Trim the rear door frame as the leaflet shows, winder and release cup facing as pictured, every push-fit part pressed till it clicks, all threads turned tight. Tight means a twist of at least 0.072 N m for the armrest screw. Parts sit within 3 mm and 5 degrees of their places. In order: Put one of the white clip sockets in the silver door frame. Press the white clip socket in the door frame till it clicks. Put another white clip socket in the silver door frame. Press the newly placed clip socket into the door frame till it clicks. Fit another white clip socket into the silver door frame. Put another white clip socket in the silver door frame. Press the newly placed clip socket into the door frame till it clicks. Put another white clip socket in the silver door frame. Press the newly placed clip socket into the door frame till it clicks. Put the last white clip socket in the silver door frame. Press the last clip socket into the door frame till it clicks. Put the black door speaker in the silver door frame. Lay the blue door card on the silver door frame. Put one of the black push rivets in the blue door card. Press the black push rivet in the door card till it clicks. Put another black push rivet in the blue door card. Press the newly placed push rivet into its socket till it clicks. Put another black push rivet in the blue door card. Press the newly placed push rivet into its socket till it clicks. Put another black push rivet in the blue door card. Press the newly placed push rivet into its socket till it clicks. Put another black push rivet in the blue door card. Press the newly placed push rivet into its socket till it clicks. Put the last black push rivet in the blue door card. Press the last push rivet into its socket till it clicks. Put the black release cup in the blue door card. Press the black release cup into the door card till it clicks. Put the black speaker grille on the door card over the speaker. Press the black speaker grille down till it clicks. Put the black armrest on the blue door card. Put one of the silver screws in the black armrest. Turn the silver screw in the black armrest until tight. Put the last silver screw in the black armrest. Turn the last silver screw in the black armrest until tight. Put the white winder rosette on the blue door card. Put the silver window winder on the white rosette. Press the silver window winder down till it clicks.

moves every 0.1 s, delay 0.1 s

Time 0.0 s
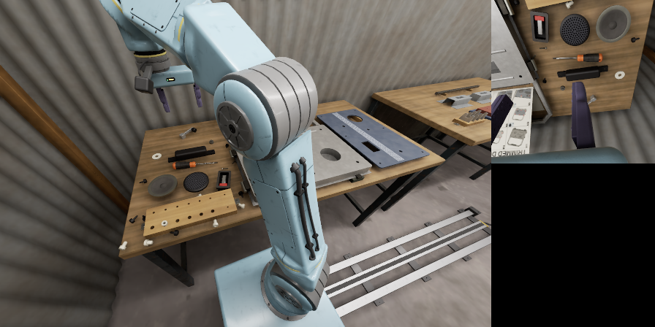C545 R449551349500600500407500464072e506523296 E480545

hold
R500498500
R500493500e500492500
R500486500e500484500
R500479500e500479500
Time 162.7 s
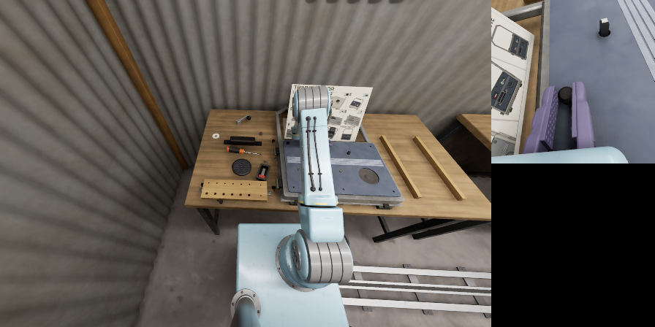C555 R610662397591542499499500400017e546574356 E500555

hold
R501504499499500501510
R501504499499500501507
R501502500
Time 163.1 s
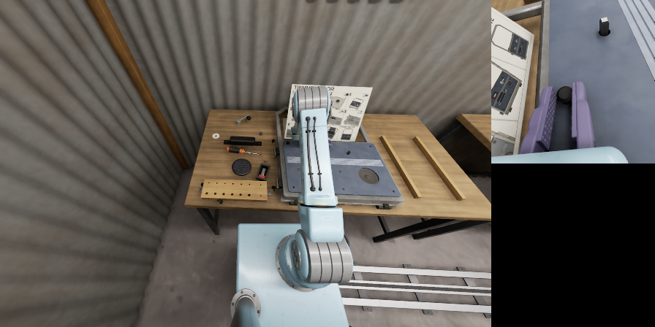C555 R610662397590543499499500400025e546574356 E500555

hold
R501498499500500501500
R501490498500500505500
R501486498500500505483
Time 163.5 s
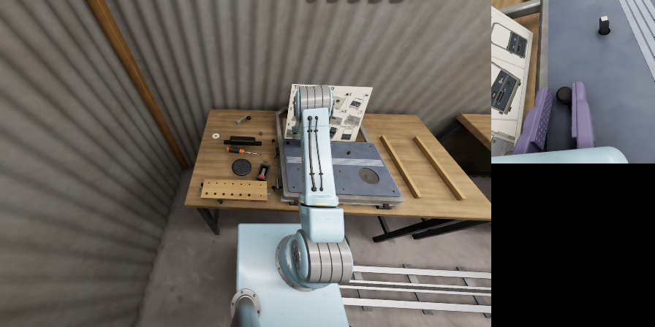C555 R611661397589546499499500400024e548571354 E500555

R501489499500501503500
R500499500
R500503500500500500500
R500507500
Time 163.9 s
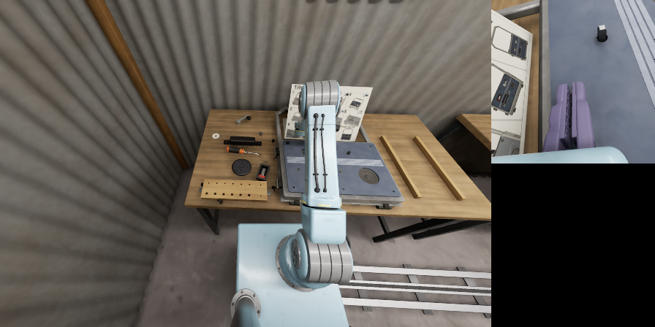C555 R611659396587549498498500400003e549568353 E500555

R500508501
R500510500
R499514500
R499515500
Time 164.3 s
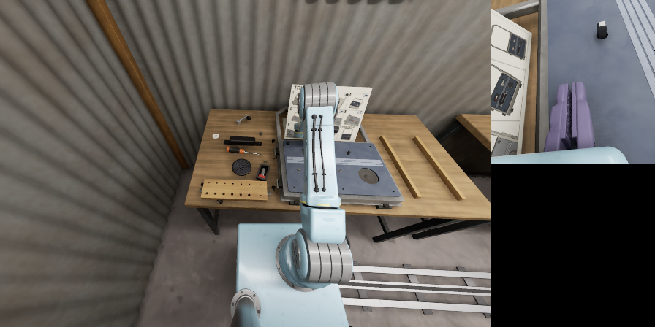C555 R611661397588547499498501400003e549570355 E500555

hold
hold
R499506500
R498496501
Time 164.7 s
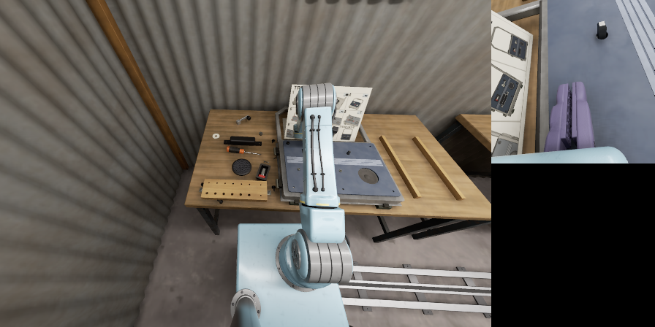C555 R611661397589546499498501400003e548570355 E500555

R490484503499501505500
R478473506500503507500
R461477511501505511500
R445486516501508515514
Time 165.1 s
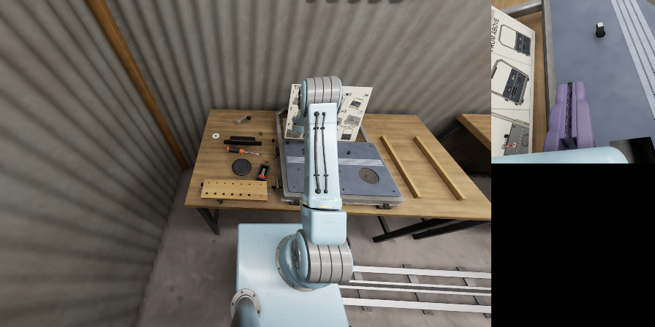C555 R601652399583556495494501400003e547562350 E500555

R436494517502510518500
R433498517503511521529e501497498
R433502517505512523500
R435505517506513524506
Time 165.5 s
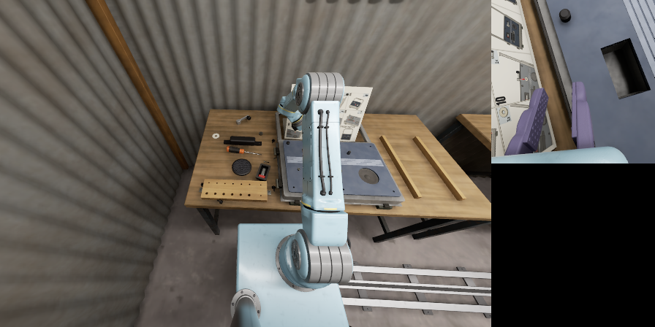C555 R573651405561578487479500402034e546561349 E500555

R435511518507512523500
R439516517507511520500
R445521516506509515500
R450524515505507512500
